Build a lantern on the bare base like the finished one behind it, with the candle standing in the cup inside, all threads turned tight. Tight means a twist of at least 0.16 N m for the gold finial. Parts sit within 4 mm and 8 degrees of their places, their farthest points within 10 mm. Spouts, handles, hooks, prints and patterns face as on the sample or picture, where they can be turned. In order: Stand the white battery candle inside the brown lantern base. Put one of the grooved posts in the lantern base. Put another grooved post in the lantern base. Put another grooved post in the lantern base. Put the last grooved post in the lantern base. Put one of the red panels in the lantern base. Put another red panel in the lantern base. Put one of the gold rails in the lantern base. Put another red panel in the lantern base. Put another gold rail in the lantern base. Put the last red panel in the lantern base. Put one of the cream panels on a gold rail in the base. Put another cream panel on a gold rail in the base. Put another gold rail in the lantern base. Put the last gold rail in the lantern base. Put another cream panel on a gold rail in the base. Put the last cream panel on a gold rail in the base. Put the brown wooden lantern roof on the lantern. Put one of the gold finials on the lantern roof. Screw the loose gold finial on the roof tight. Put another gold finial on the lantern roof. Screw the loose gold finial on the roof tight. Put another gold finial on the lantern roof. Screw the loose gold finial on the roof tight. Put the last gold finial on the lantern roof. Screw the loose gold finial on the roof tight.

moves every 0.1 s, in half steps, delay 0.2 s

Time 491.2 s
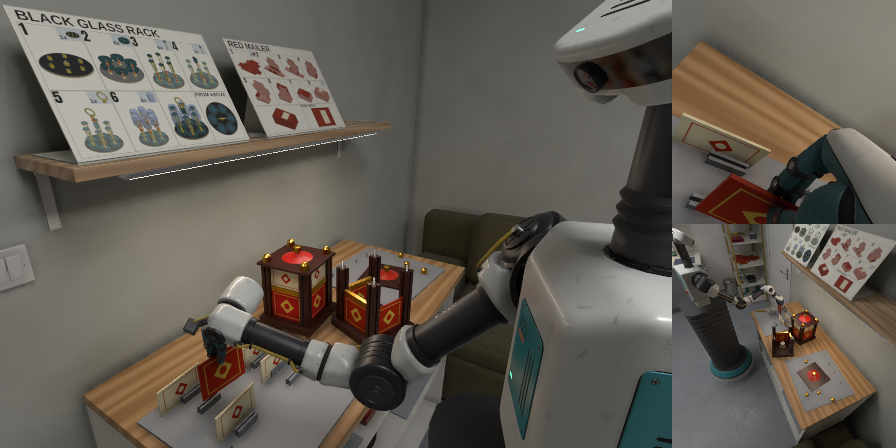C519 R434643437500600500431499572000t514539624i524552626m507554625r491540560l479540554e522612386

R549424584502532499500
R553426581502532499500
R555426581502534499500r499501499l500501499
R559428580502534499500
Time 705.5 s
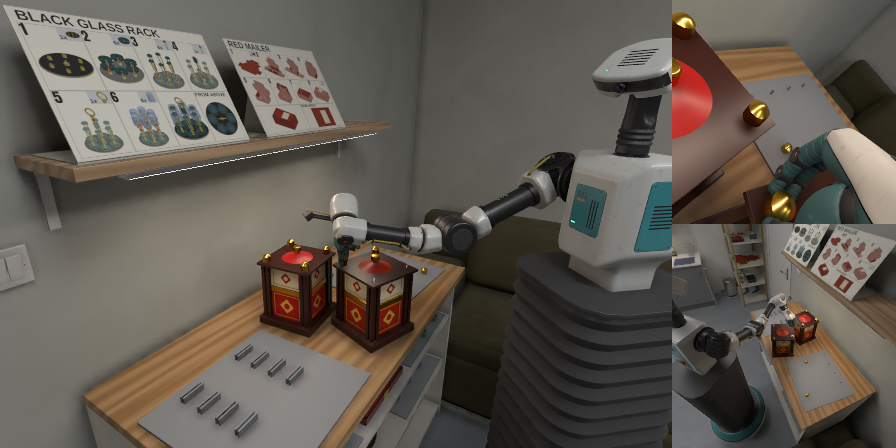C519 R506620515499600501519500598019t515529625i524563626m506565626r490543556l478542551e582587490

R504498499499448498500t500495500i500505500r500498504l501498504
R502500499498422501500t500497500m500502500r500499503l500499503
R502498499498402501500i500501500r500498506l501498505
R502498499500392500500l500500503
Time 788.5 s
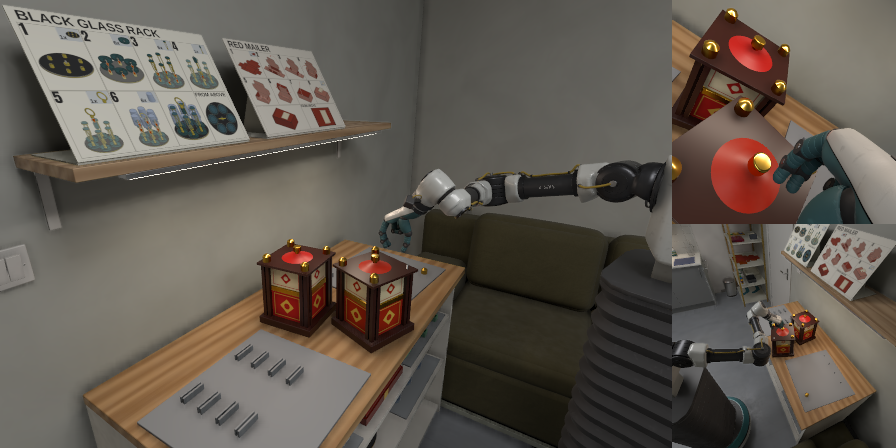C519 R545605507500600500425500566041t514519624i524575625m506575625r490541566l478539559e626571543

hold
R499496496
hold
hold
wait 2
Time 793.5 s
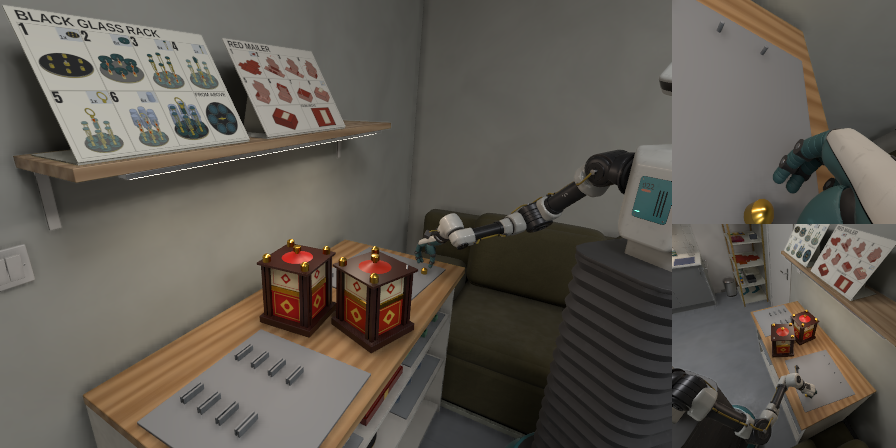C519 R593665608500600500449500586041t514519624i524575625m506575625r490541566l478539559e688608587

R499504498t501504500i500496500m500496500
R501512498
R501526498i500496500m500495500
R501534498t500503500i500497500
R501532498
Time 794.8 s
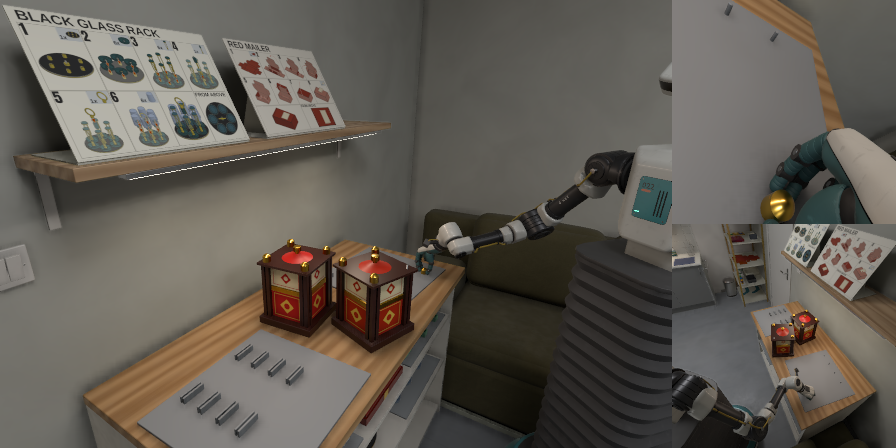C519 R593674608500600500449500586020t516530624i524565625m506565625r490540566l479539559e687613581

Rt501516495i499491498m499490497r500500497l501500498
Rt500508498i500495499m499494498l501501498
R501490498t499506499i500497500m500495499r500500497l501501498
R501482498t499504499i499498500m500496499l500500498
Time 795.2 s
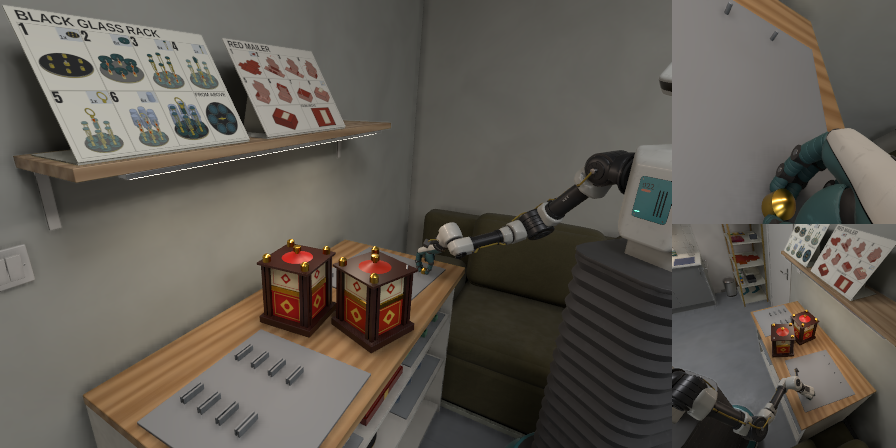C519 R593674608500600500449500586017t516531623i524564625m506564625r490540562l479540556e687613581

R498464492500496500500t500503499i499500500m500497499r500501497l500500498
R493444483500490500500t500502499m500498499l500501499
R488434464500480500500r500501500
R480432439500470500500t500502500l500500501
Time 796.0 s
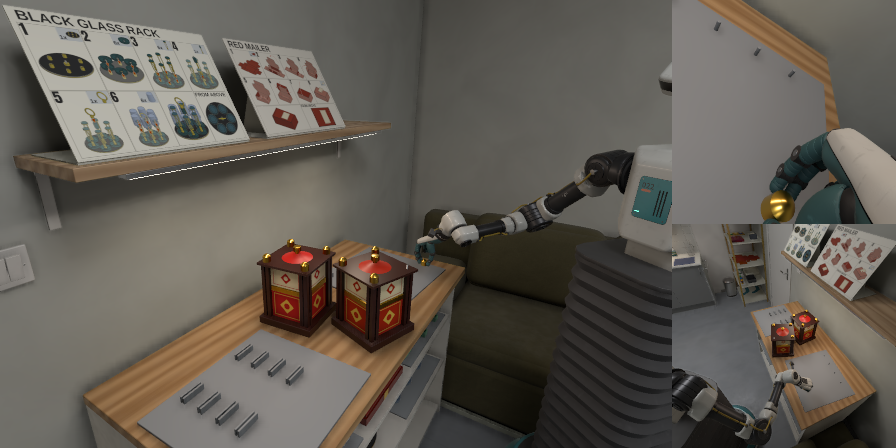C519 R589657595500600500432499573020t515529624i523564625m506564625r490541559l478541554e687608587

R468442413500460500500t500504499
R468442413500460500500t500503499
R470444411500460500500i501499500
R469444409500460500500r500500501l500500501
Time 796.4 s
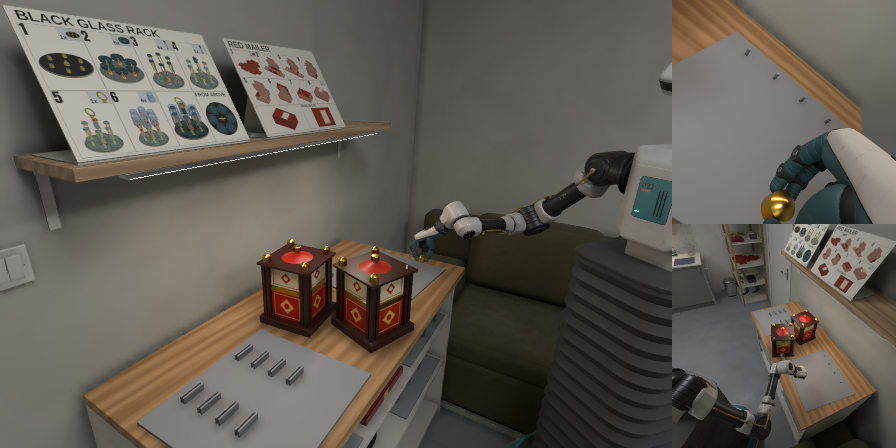C519 R582646579500600501414499551020t515529624i523564625m506564625r490541559l478541554e682612581

R470446411500460500500t500504499i500499500
R467446409500460500500
R467446409500460500500r500500499l501500500
R469448409500460500500
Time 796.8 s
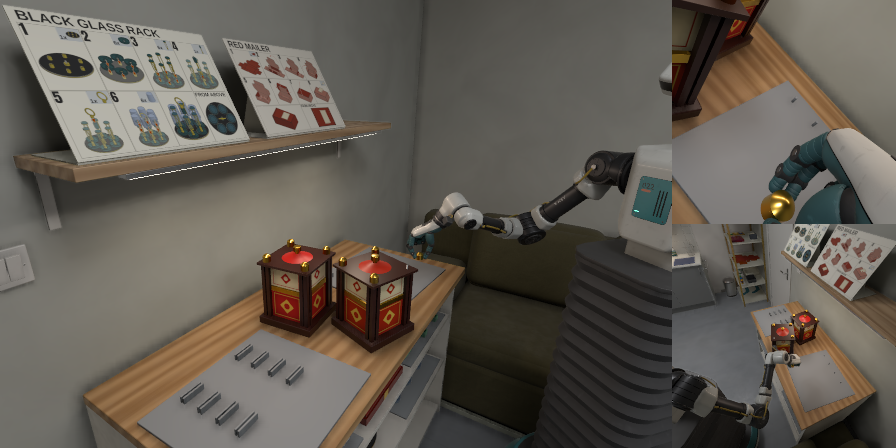C519 R576636561500600501403499526020t515529624i524564625m506564625r490541560l478541555e672616569

R470450411500460500500
R469450409501460502500
R469452409501462502500
R469452407498462501500
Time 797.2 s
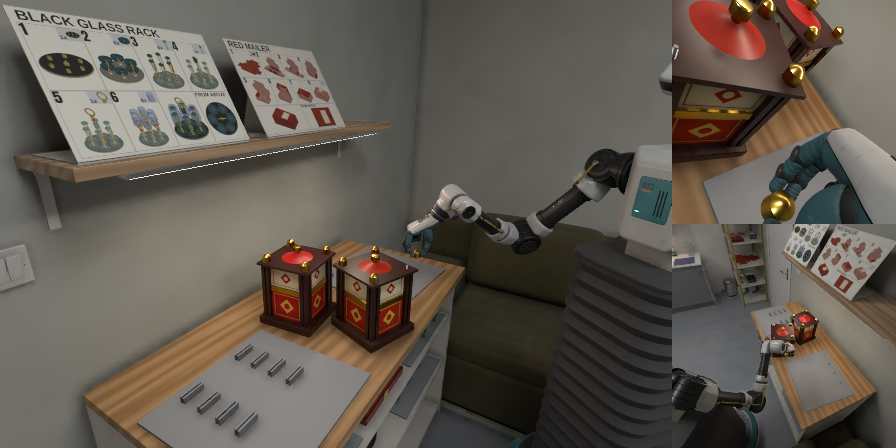C519 R569626544499600501400499499020t515529624i524564625m506564625r490541560l479541554e661617553

R469454407498460501500
R469458407501460502500
R469468409501462502500
R473478416501466502500
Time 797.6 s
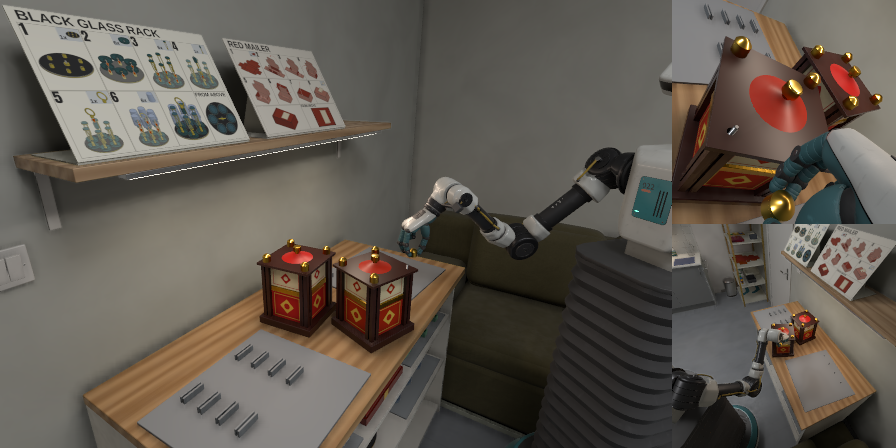C519 R562618526499600500404499472020t515529624i524564625m506564625r490541560l479541554e650613537

R480492435500474500500
R489504459500482500500
R495508483498490501500
R500504494
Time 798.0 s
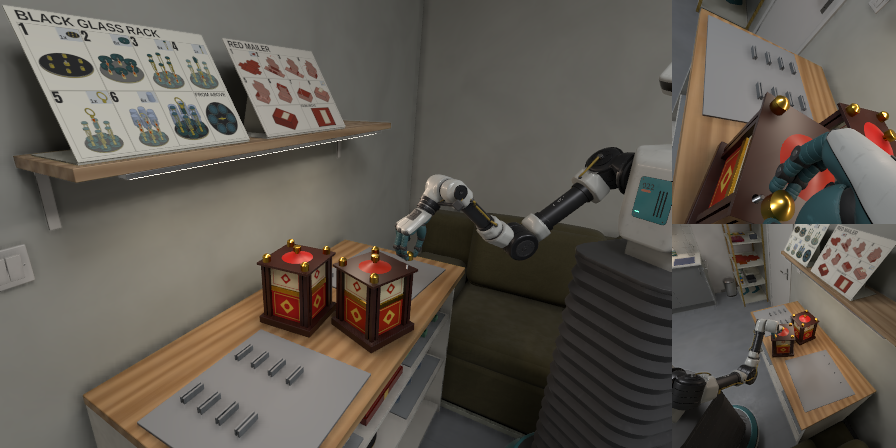C519 R556615511498600501412499452020t515529624i524564625m506564625r490541560l479541554e644608527

hold
R504498499
hold
hold
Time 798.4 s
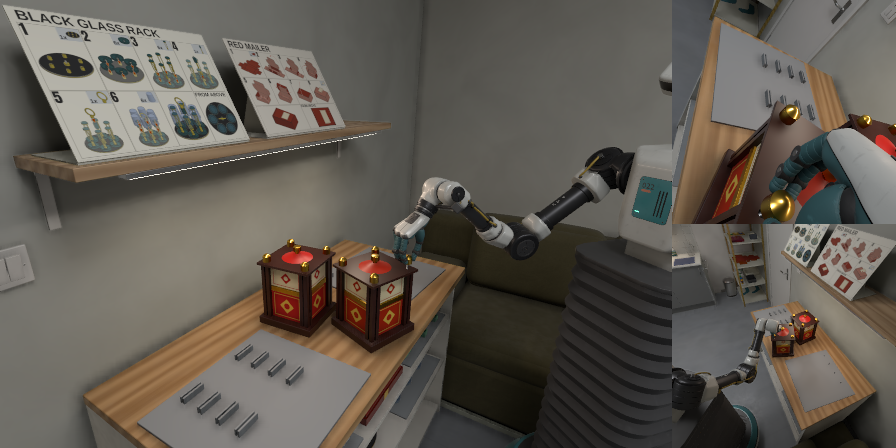C519 R556616509498600500414498449020t515529624i524564625m506564625r490541560l479541554e644608527

hold
R502498499502500499500t501508498i500497499m500495498
R502502499501500498500t501512497i500495499m500493498r499501499l500500499
R502504499r499501498l500500498
R502506499t501510498i499496499r500501498
R502504499r500501498l500501498
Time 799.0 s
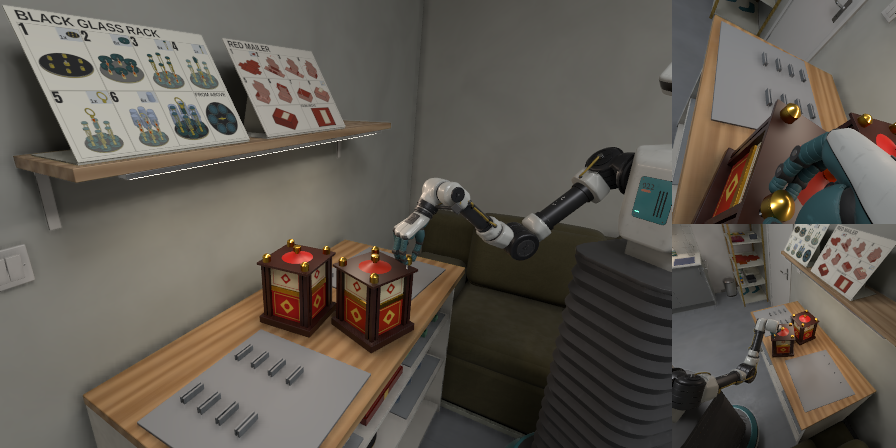C519 R556617509499600500414500449018t515530624i524563625m506564625r490541559l479541554e644608527

R504504499r500501498
hold
hold
hold
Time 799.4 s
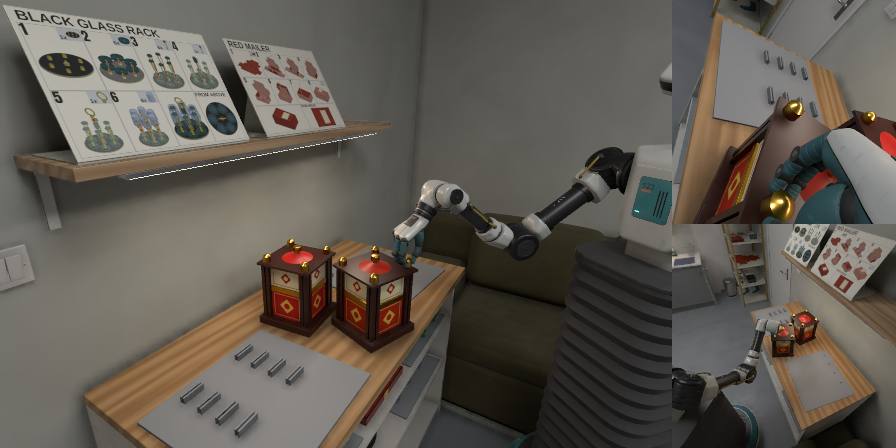C519 R556619510500600500414500449018t516530624i524563625m507564625r490543557l478542552e645609527

hold
hold
R503496497
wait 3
R504502499
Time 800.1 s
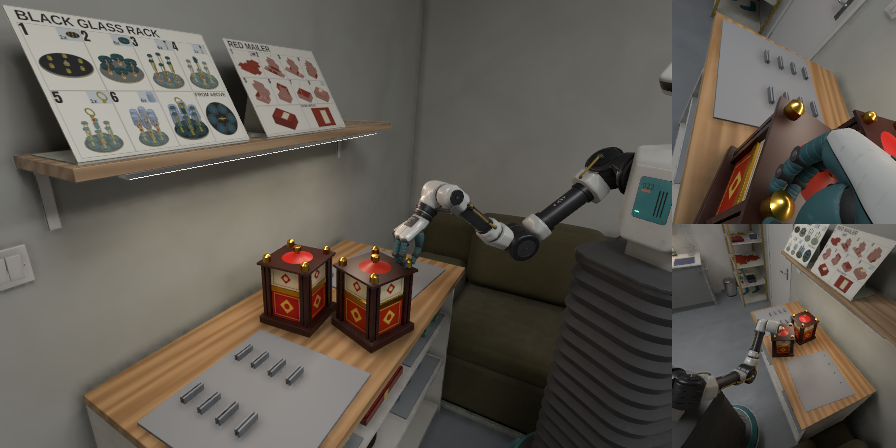C519 R556619510499600500414500449018t516530624i523563625m507564625r490543556l478542552e645609527

R504506499
R504506499
hold
Rt501512496m499493497l500500499
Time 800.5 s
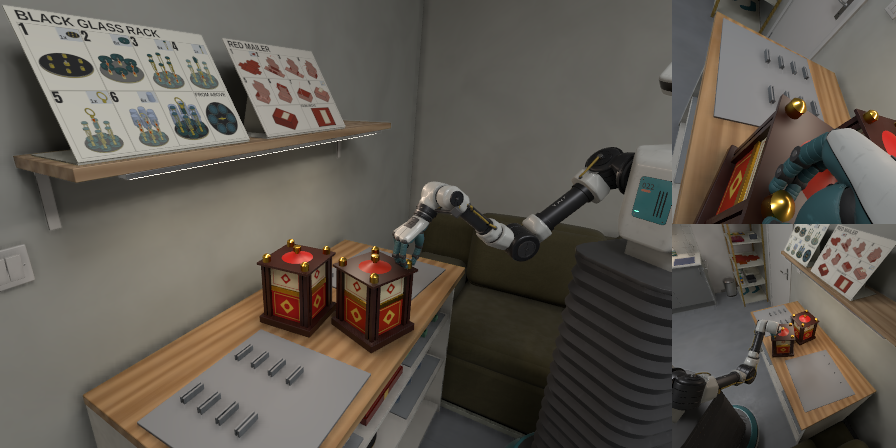C519 R556620510499600500414499449018t516530624i523563625m506564625r490543556l478542552e645609527

Rt501514496i500495499m499492497
Rt501515495i499494498m499491496
R503498497502506499500t501514496
R503498497502516499500t501513496i499495499m500492497
R504498499500534500500
R504498499500556500500
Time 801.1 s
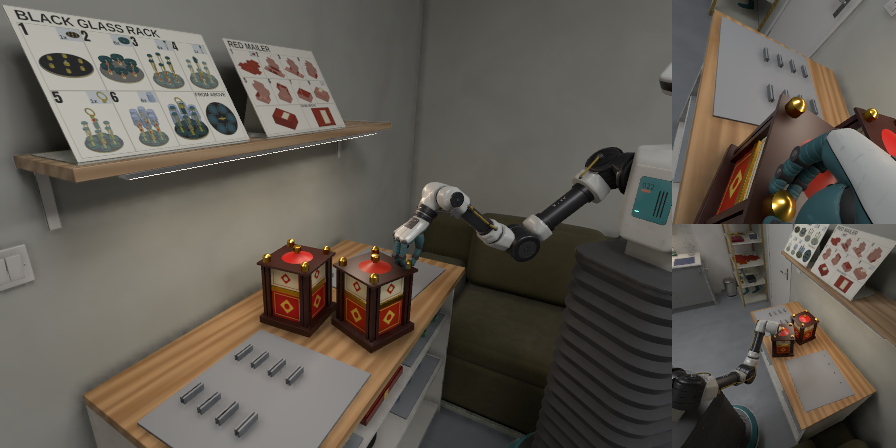C519 R556620510500600501412500453017t515531624i523563625m505564625r490543556l478542551e646610526

R502498499500578500500
R501500498502594499500t501512497
R504498499502602499500
R504498499502604499500
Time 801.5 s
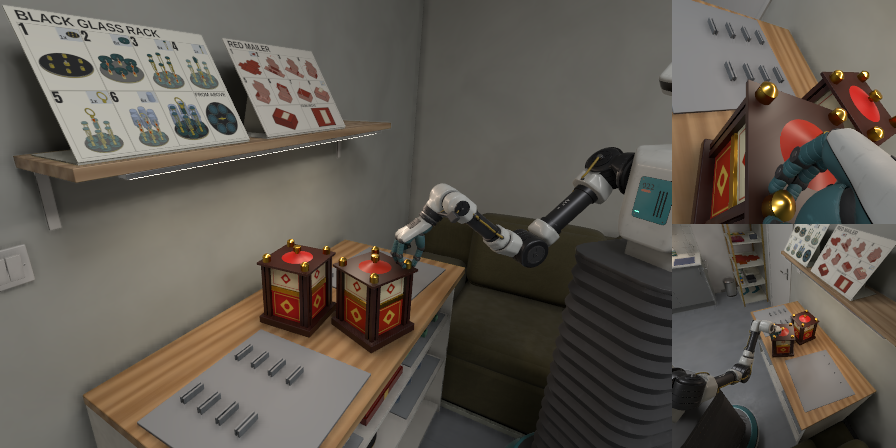C519 R556620509500600500400500500017t516531624i524563625m506564625r490543556l478542551e649611516

R504500499502604499500t500511497i499495498
R504500499502604499500
R504498501502604499500
R504498501502606499500
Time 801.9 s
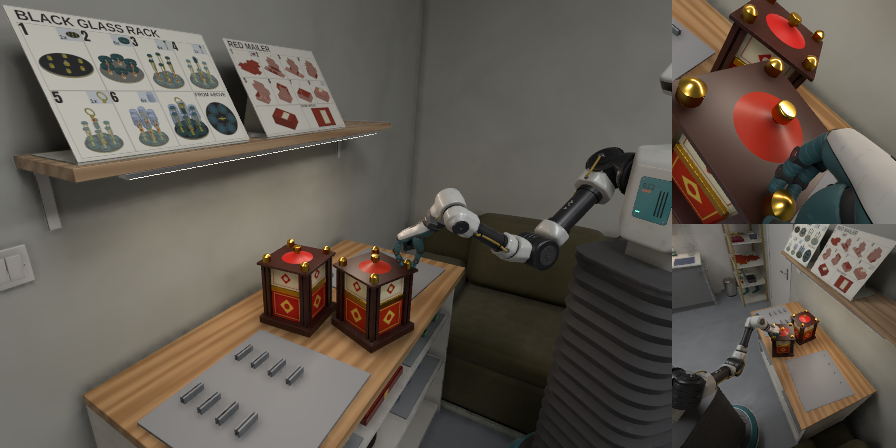C519 R556620509501600500424501564017t516531624i524563625m506564625r490543556l478542551e647605504

R504498501502600499500
R506498500500592500500
R506498500500576500500t500506499i500498500m500496499
R508498500502554499500t500499500i500500501m500499500
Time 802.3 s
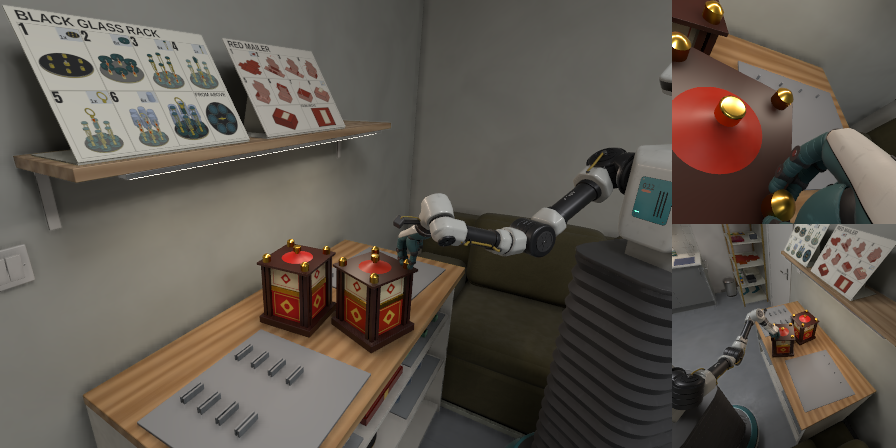C519 R555620509500600500480500598017t516531624i524563625m506564625r490543556l478542551e637591500

R508498500t500498500i500502500m500502500
R506498500500496500500t500496500i500504500m500504500
R502496501498464501500i500503499
R502496499498436501500
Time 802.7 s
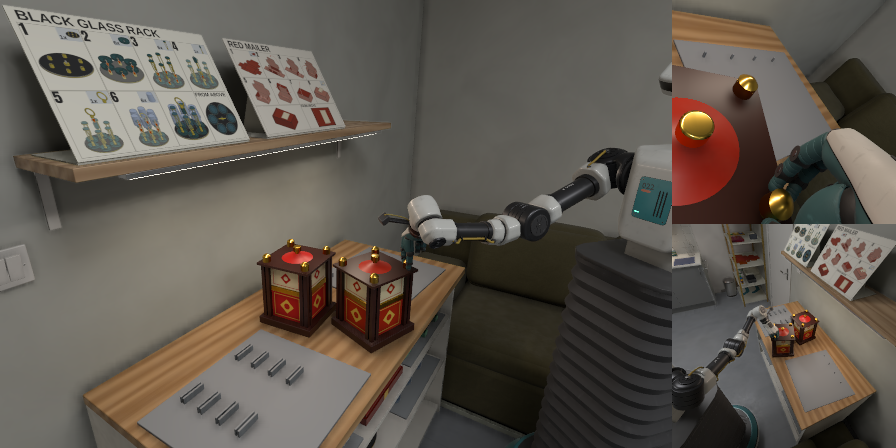C519 R556620510501600500501500600023t516528624i524566625m506566625r490543556l478542551e634583499

R502496499500414500500m500501500r500499502l500499501
R502498499500398500500t499499500m500501500r500499504l501498505
R502496499500386500500i500501501l501499504
R504496499501382502500r500499506l501498504
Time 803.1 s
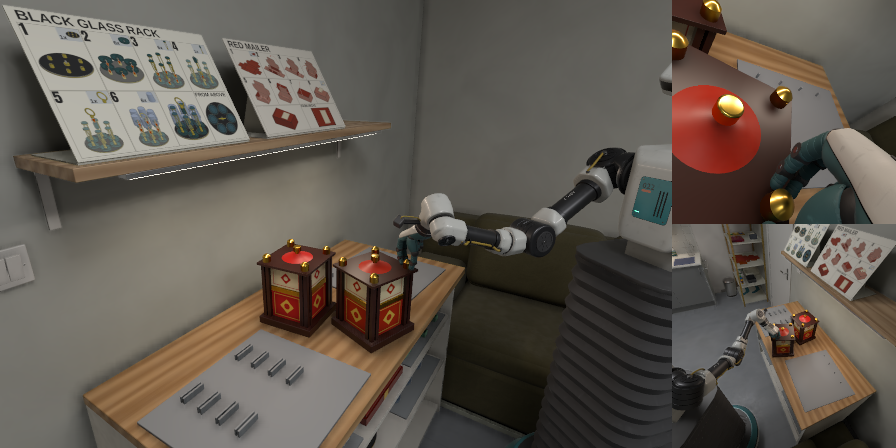C519 R556620510501600499450501586027t516526624i524567625m506568625r490542558l478540552e643599501

R504494499501380502500r500499505l500499504
R504496499501380502500r500499505l500499504
R502496499501382502500r500500502
R501496498500380500500r500500501
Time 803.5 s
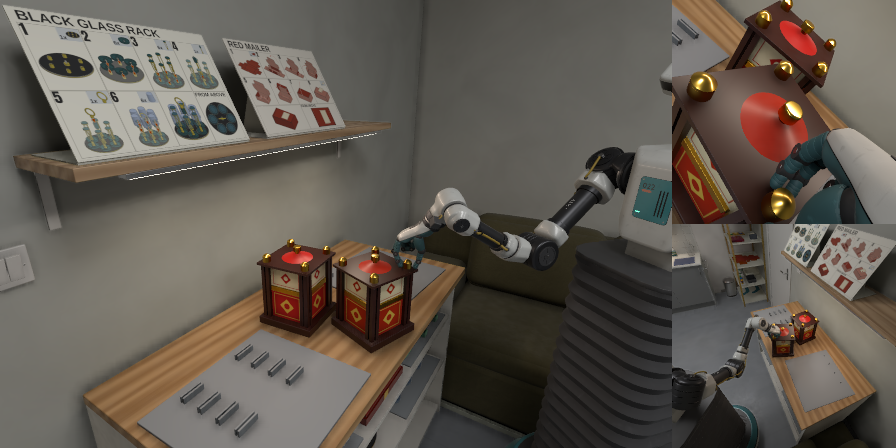C519 R556620510501600500403501523028t515525624i524568626m506569625r490541565l478539558e649610511

R501494498500380500500r500500501
R504494499500380500500
R504494499498382499500
R504496499498382499500
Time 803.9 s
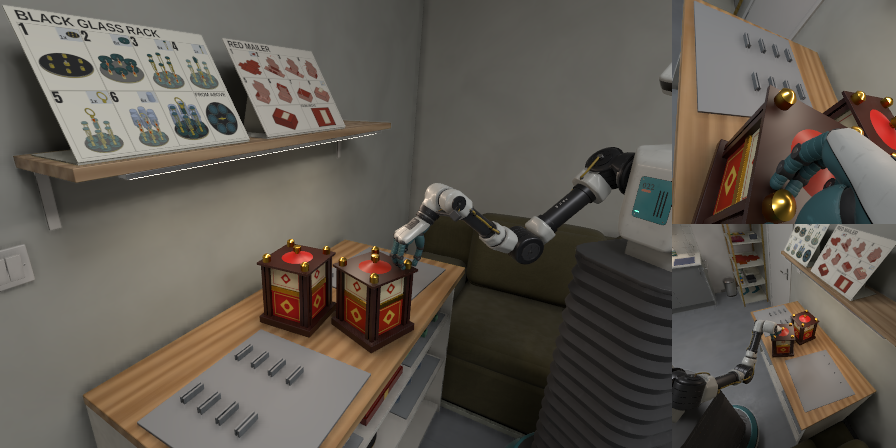C519 R556620510499600502416500445028t515525624i524568626m506569625r490540566l478539559e645609528

R502494499498386499500t500505500i500494500m500495500
R502494499498394499500
R504492499498412501500t500505500i499493500m500495500
R506494498500438500500t500502500m500499500
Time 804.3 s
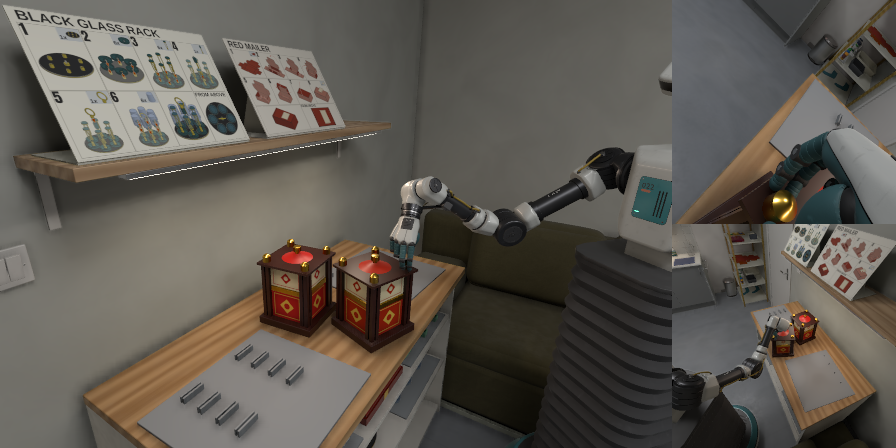C519 R556620510500600501479500402021t515528624i524564626m506565626r490540566l478539559e634594533

R506496498500468500500t500505499i499497499m500498499r500500499
R504496499500502500500t500511497i499495498m500496498r500500497l501501498
R502496499500534500500i500496498l501501497
R502496499500564500500t499511497i500495499m500495499r500500497
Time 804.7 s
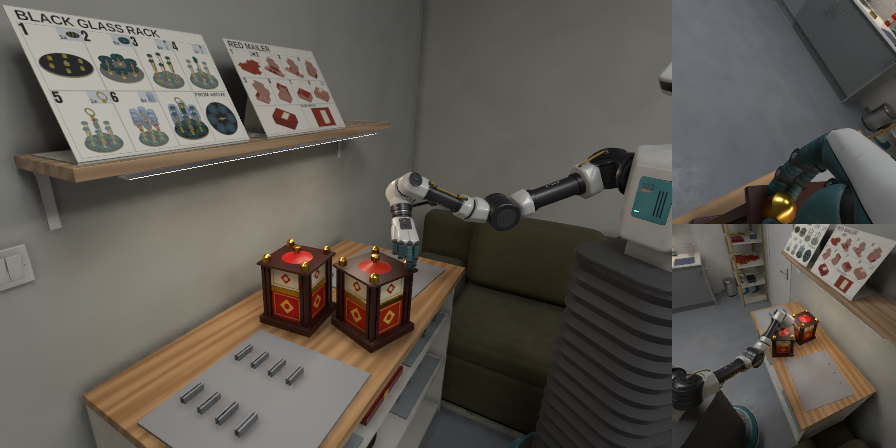C519 R556620510499600500505500400018t516529625i523562626m506564625r490540565l479539559e629586530

R504496499502588499500m500495498r500500497l501500498
R503496497502604501500t500511497i499494498m500494498r500500497l500500498
R501496498501614502500t501511497m500493497r500500497l500500498
R502496499500618500500t501513496i498494498m500492497r500500497l500500498
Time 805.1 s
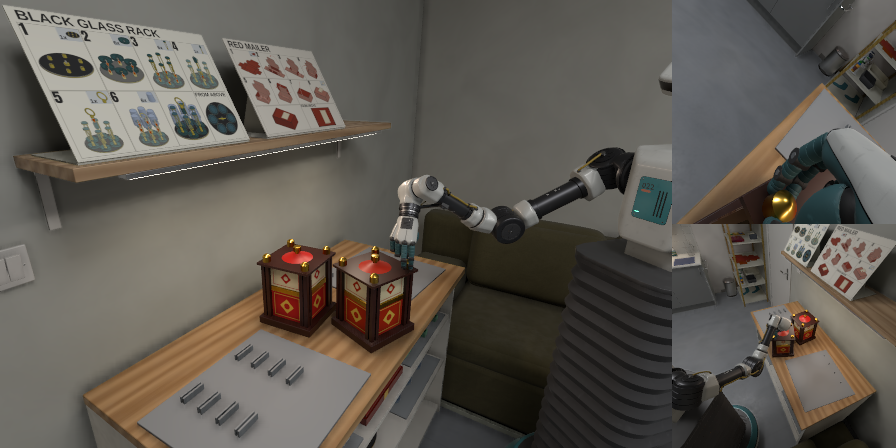C519 R556620510500600501452501412017t515530624i524561626m506564625r490540561l479540555e638601533

R502496499500620500500t501514496i498493498l500501498
R502496499500620500500r500501497l500501498
R502496499502620501500i499493498m499492497l500501498
R502496501502618499500t502514496
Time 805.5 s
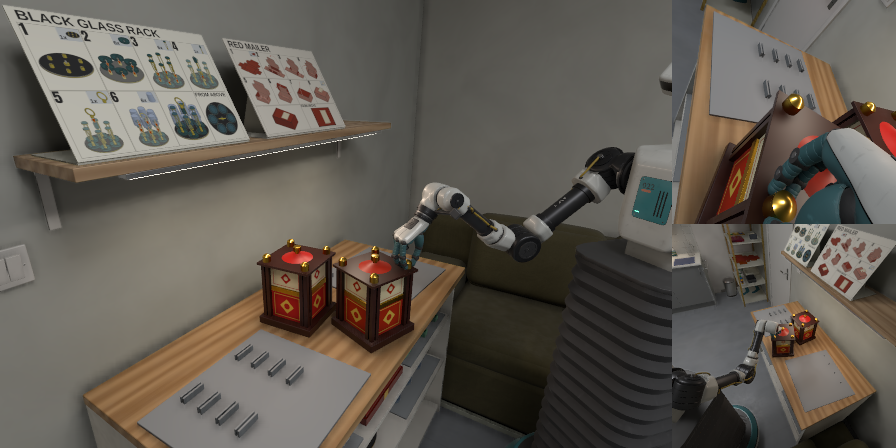C519 R556620509500600500403500474017t515531624i524561625m507564625r490541558l479540553e647611522

R502496501502620499500r499501499l500501499
R503496503502620499500
R504496501504620499500
R504496501504618499500
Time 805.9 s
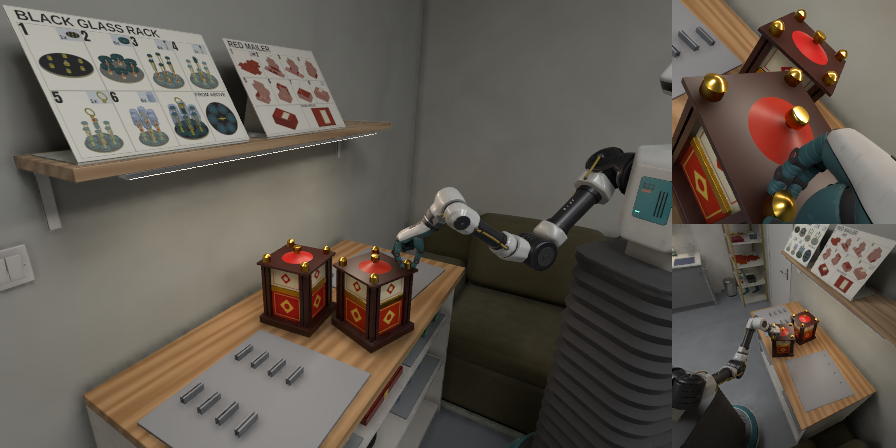C519 R556620509501600499415501552017t516531624i524562626m506564625r490542556l478541551e648607506

R504496501502614499500
R507494502502602499500
R507494502502586499500t500509497i499495498m500495498r500501500
R507494502500562500500t500502500i500499500m500499500r500501500
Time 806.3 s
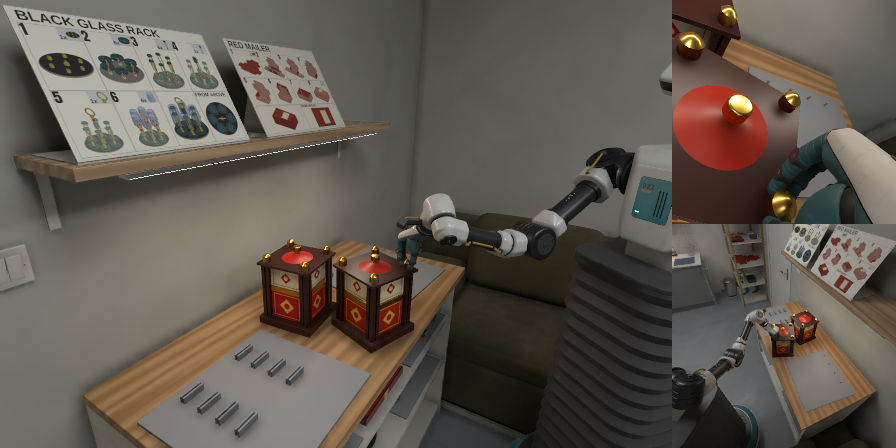C519 R555620509501600500475500597017t516531624i524562626m506564625r490542556l478542551e638592500

R507494502500540500500t500499500i500502500m500502500r500499500
Rt500497500i500504500m500504500r500499500
Rt499496500i500507500m500506500r500499501l500500501
R504498499t499496500i499506500m500503500r500499504l500499504
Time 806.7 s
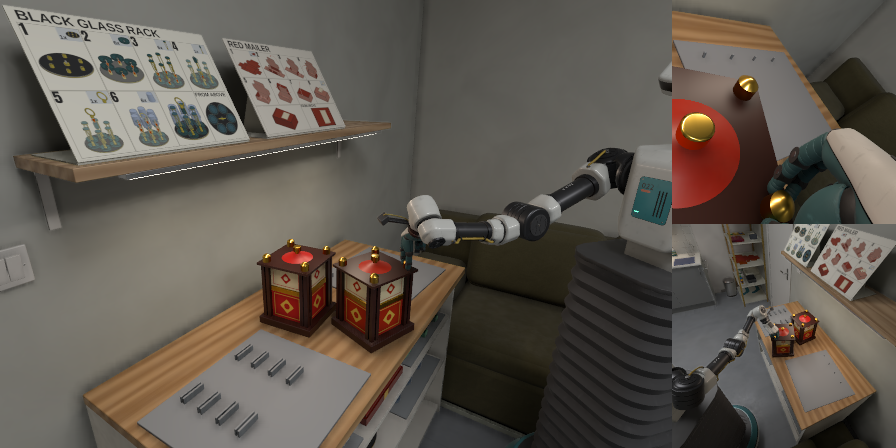C519 R556620510501600500506499600022t516528625i524564626m506566625r490542556l478542551e633581499

R501498498498500501500i499503500l500499503
Rt499499500r500499507l501498505
R502496499l500500503
Rr500500504l500500503
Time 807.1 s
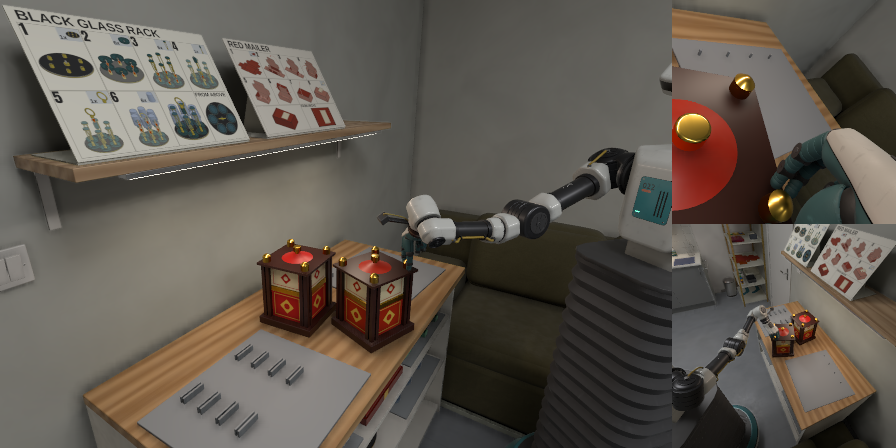C519 R556620510501600500506500600030t516524625i524569626m506569625r490540561l478540555e633581499

Rt500501500r500500502l500500502
R504496499500492500500
R504496499500478500500
R503498497500456500500l501500501
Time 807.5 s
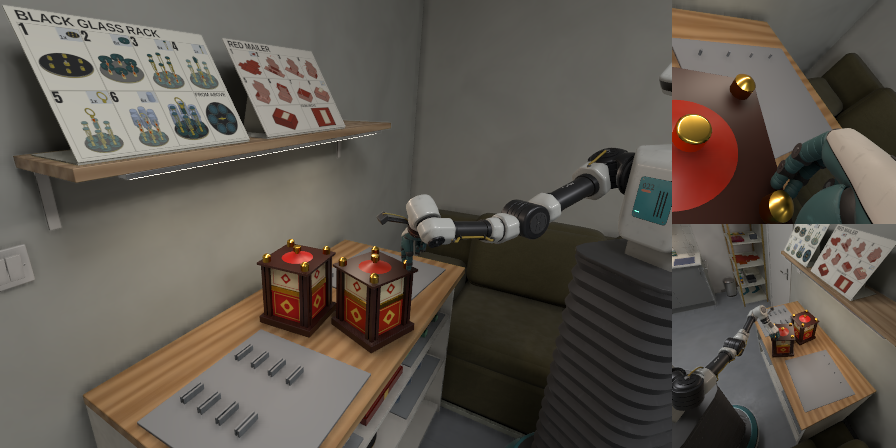C519 R556620510501600500504500600029t515525625i524569626m506569625r490540566l478540558e633581499

R503496497500432500500
R504496499500410500500
R504496499500394500500l500499501
R504498499501384502500
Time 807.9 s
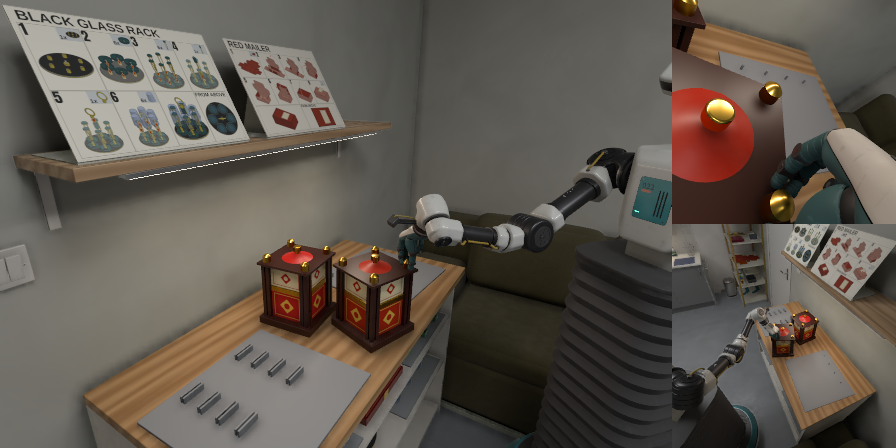C519 R556620510501600499463501593029t515525625i524569626m506569625r490540566l479540559e640595501

R504496499501382502500
R504496499501382502500
R502494499500380500500
R502496499500380500500
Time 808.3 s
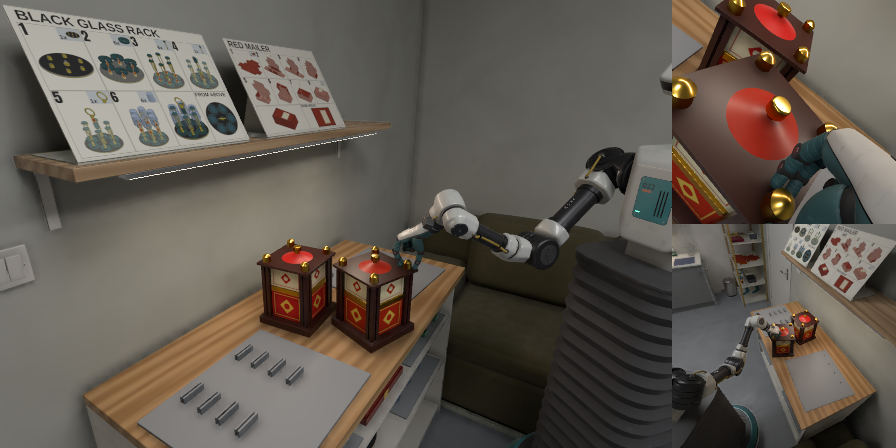C519 R556620510501600500408501539029t515525625i524569626m506569625r490540566l478539560e649609508

R502496499500382500500
R503496497500380500500
R503494497498380501500
R504494499498382499500
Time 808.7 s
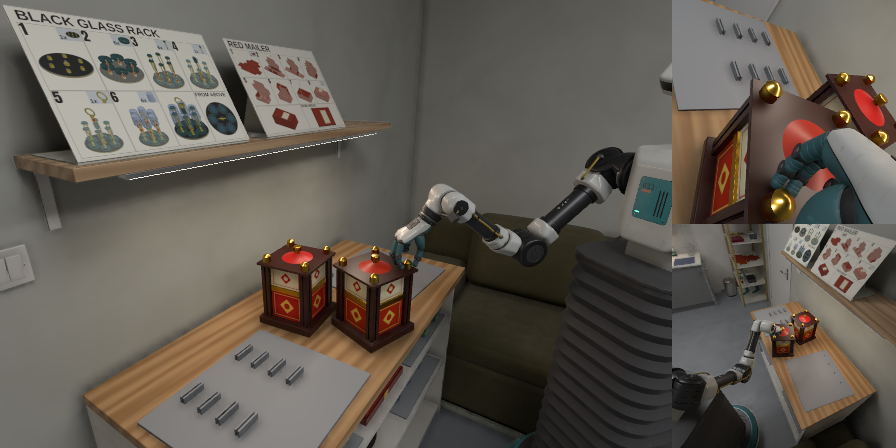C519 R556621510500600502409501459029t515525625i524569626m506569625r490540566l478539560e646610524

R502496499498382499500t500502500i500498500m500499500
R502494499498388499500t500506500i500494500m500495500
R504494499498396499500
R504494499498418501500t500506500i500494500m500495500
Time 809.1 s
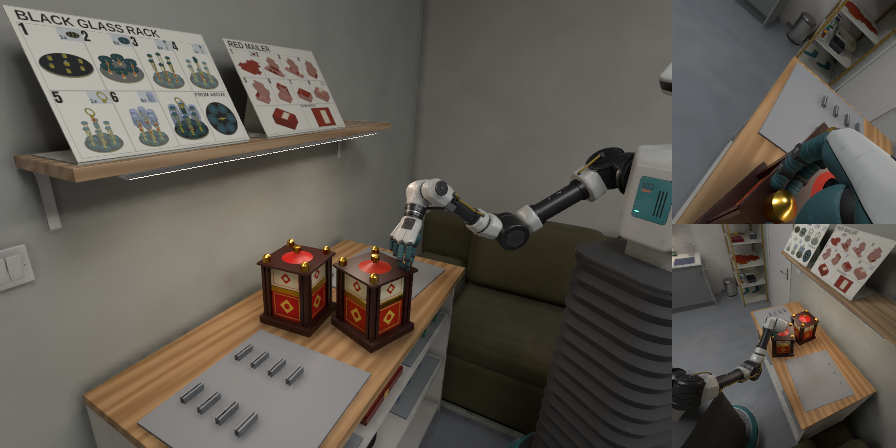C519 R556620510500600501465501406025t515527625i524567626m506567625r490540566l478539560e636598533

R506494498498444501500t500502499i500498499m500499499
R506494498500476500500t500507498i500497499m500497499r500500499l501500499
R504496499500506500500t499512496i499496498m500496498r500500497l501500497
R502496499500540500500t499511497
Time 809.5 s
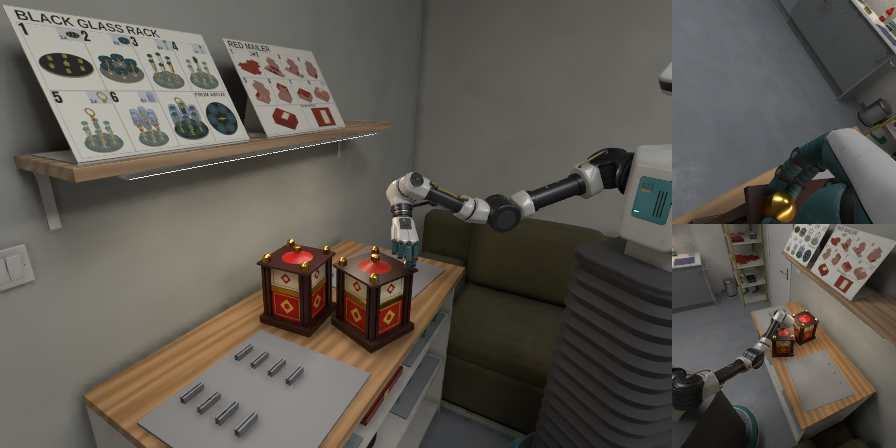C519 R556620510500600500506500400019t516529625i524563625m506564625r490540566l479539560e629586530

R502496499502568501500t499511497m500496498r500500497l501500497
R503496497502592501500i500496499m500495498r500500497l501501497
R501496498500608500500t500512497i499495499m500493498
R501496498500616500500t500513496i499494499r500500497l500500498
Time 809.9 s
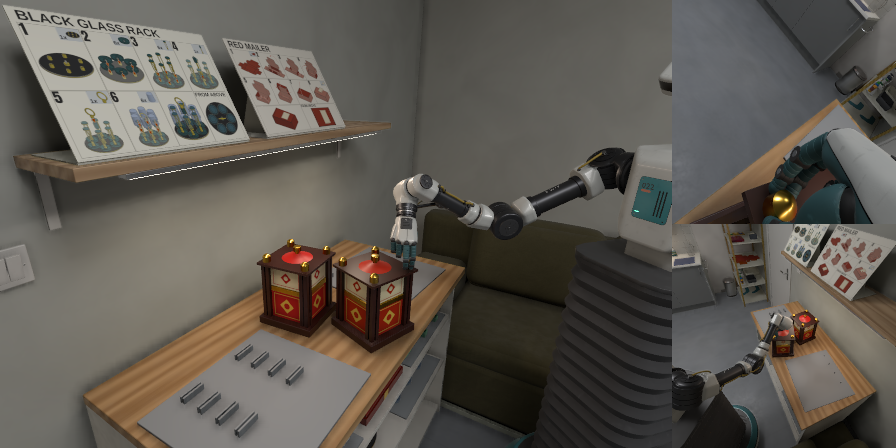C519 R556620510500600501466501406017t515531624i524562625m507565625r490540562l479539556e636598533

R501496498500620500500t501514496m499492498r500501497l500500498
R501496498501620502500m499492497l500500498
R502496499502620501500r500501498l500501498
R502496501502618499500
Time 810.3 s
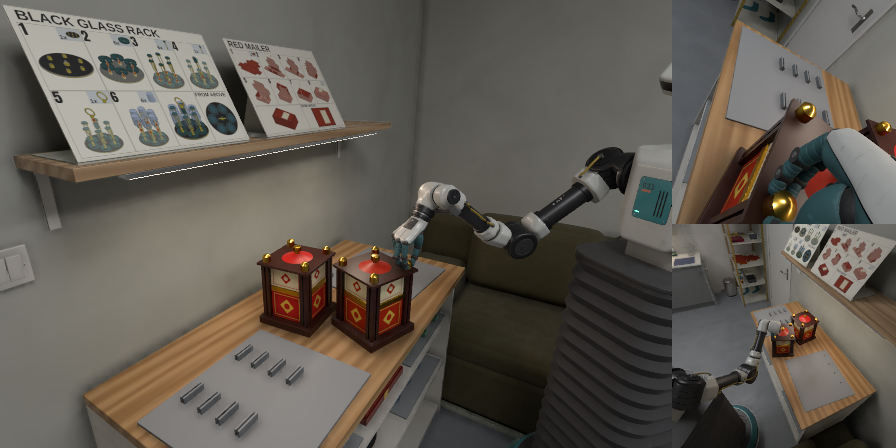C519 R556620509500600500409500459017t515531624i524562625m506564625r490540558l479540553e646610525

R502496501502620499500t501512497i499496499m500494498r500501499l500501499
R503496503502620499500t500509497l500501499
R503496503502620499500t500510497r499501499
R505496503502620499500r499501499l500501499
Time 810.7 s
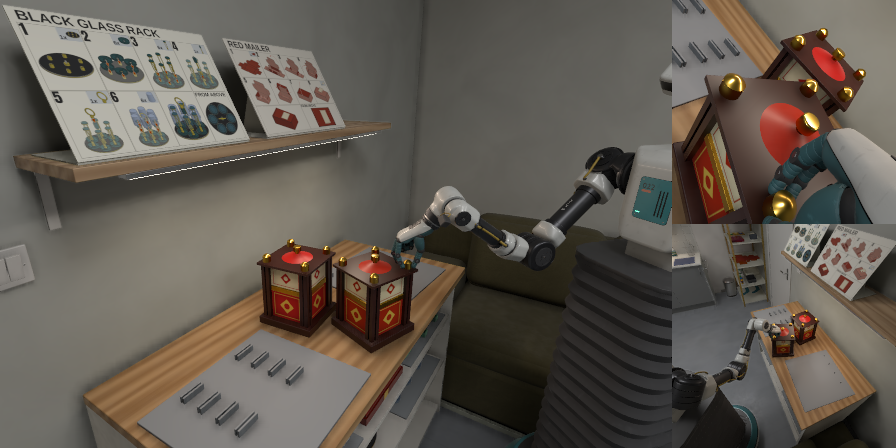C519 R556620509500600499407501538017t516531624i524562626m506564625r490541557l478541552e649609508

R505496503502618499500t500511497
R505496503502610499500t500513496i499495498m499493497r500501499
R507494502501600498500t500514496i499494498
R507494502501582498500t500508498i500497499m500496499
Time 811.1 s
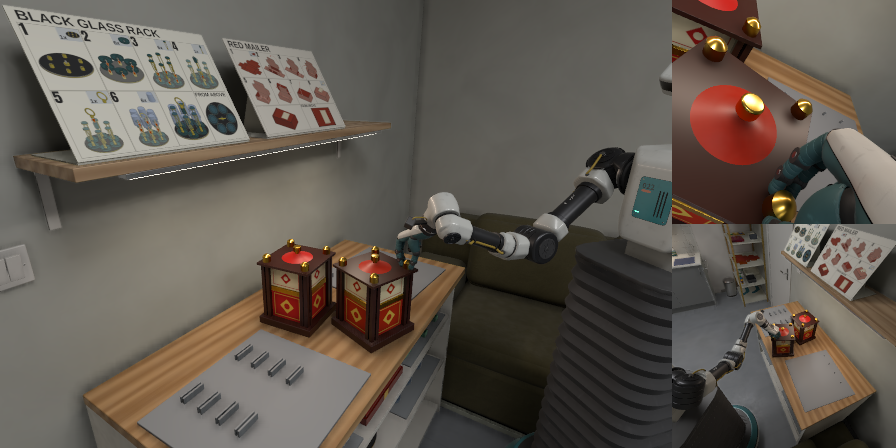C519 R555620509500600499462501592017t516531624i524562625m506564625r490542556l478542551e641596501

R507494502501558498500t500501500i500500501m501500500
R509494502500530500500t500498500i500502500m500502500r500499500
R509496502500500500500t500496500i499504500m500504500
R506496500498468501500t499496500i500505500m500505500
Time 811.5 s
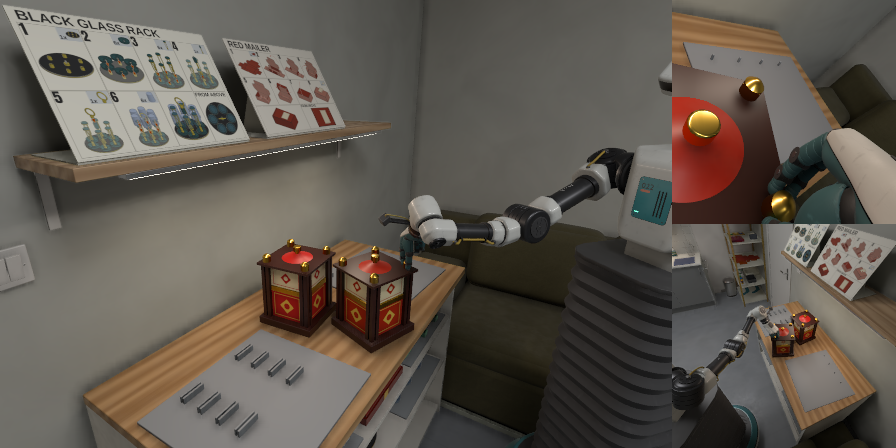C519 R555620510500600500503500600020t516529625i524563626m507565625r490542556l478542551e634582499

R502498499499438498500m500503500
R501498498499416498500i500503500r500500502l500499501
R501498498500398500500r500499506
R504496499500388500500r500499505l501498505
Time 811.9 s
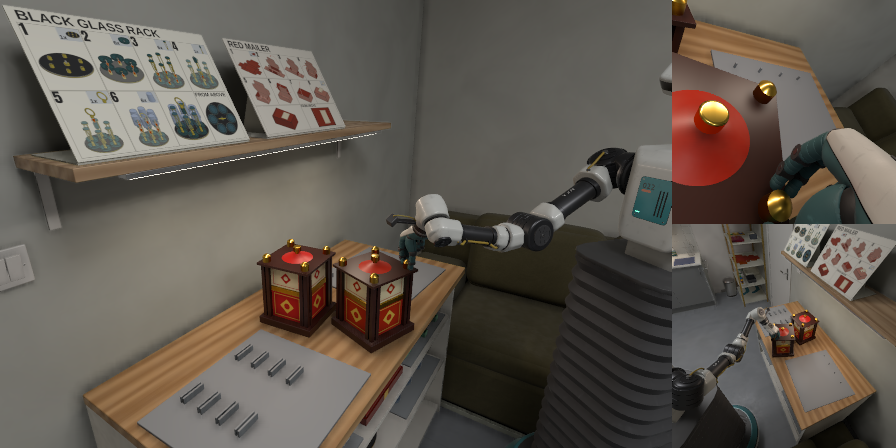C519 R556620510501600500468501595028t516525625i524568626m506569625r490542556l478542551e640594500

R504496501501382502500l501499504
R502496499501380502500r500500502l501499506
R502496499500380500500r500500502
R502496499500382500500r500500502l500499503
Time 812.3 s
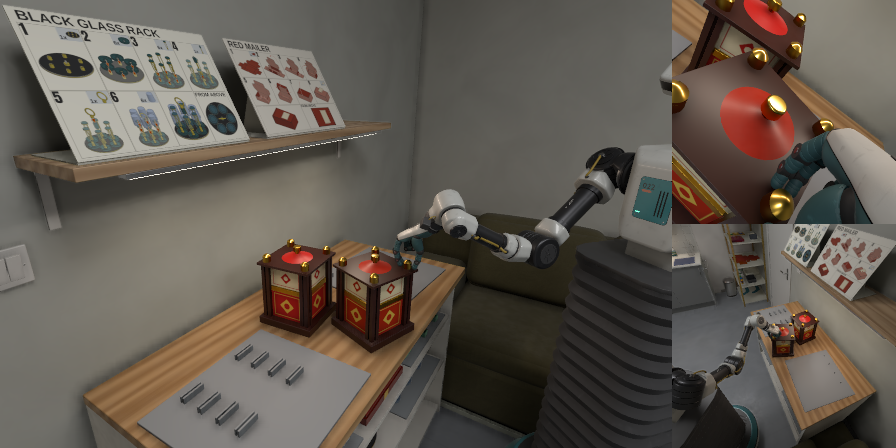C519 R556620510501600500410500544029t516525625i523569626m506569625r490540562l479540556e648608507

R503496497500382500500r500500502
R503496497498380501500r500500502l500500501
R503494497498382501500r500500502
R502494499498380499500r500500502
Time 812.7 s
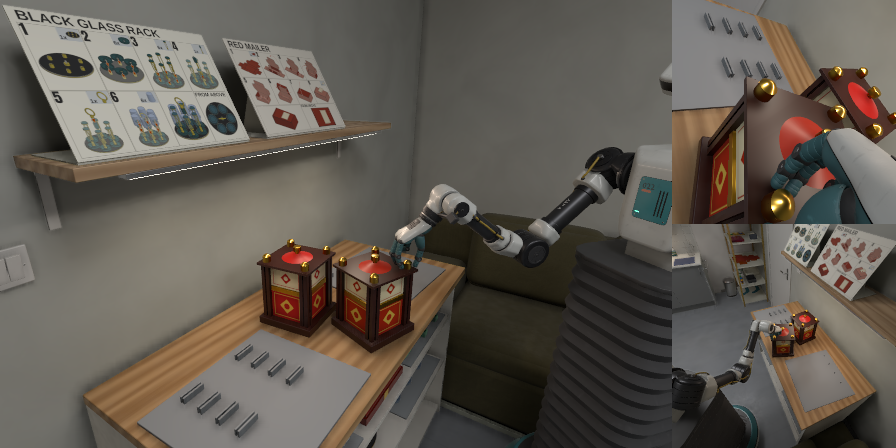C519 R556621510500600501406501465029t516525625i523569626m506569625r490540564l478539559e647611523

R504496499499382498500
R502494499498386499500t499506500i500494500m500495500
R504494499498394499500
R504492499498410501500t500506500i500494500m500495500
